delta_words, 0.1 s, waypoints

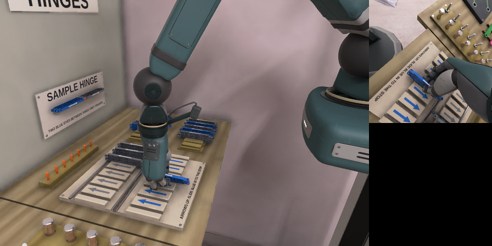R -33 369 500, 15 80 58, -19 60 -78, 7, tips 15 35 125, 24 57 126, 6 56 126. Base. Camera 414, 2 41 91, 100 -4 0

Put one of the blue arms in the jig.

R away 2 tipaway 0 open 7t500496500i500505500m500504500 B500500500
